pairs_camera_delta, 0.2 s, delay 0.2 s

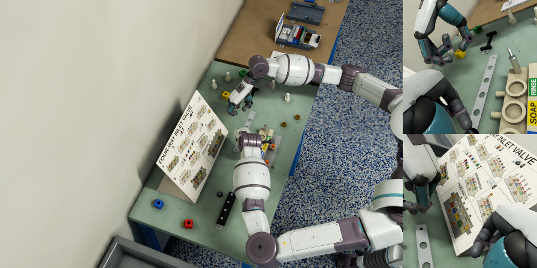R 184 -105 2104, 9 64 77, -89 40 -22, 13, tips 24 35 133, 26 82 135, 8 54 93. L 197 65 2024, 5 56 82, 28 78 -56, 2, tips 24 -41 133, 27 -70 136, 9 -56 78. Base. Camera 1772, -7 -57 -82

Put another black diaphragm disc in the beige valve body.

R: position x=-82 y=-30 z=+45 rotation rx=+4.2 ry=+8.8 rz=+15.1 thumb thumb_x=+0 thumb_y=+0 thumb_z=+0 index index_x=+0 index_y=+0 index_z=+0 middle middle_x=+0 middle_y=+0 middle_z=+0 | L: position x=+65 y=-26 z=+20 rotation rx=+0.3 ry=-0.5 rz=-1.1 grip=-2 thumb thumb_x=+1 thumb_y=-7 thumb_z=-3 index index_x=+1 index_y=+6 index_z=-3 middle middle_x=+0 middle_y=+0 middle_z=+0 | base forward=+0 left=+0 turn_left=+0.0
